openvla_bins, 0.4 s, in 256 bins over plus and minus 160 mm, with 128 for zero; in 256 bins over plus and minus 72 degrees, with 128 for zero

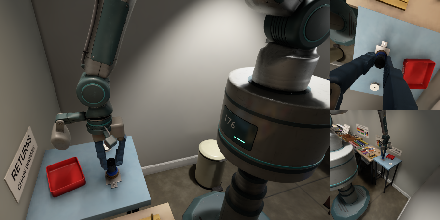R -176 162 586, -3 87 49, -95 13 -28, 24. Base. Camera 496, 3 -87 -49

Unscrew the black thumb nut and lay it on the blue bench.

132 130 125 130 75 99 35 128 128 128
